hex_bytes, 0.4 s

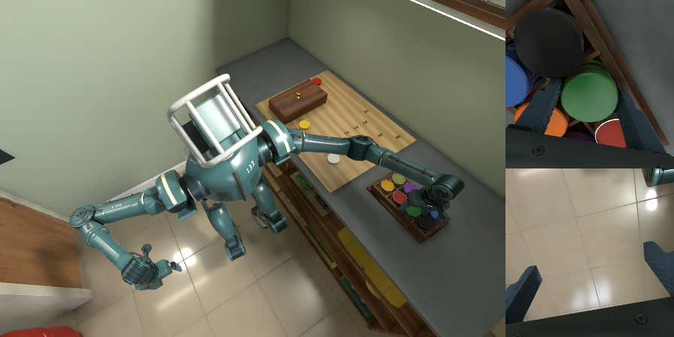R -423 914 87, -1 100 0, 87 1 50, 110. L 534 885 312, 2 100 3, -97 1 26, 61. Base. Camera 947, -8 86 51, 100 10 0

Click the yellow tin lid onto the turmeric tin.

8008008008008008000007F680B7B5800800800675800800800
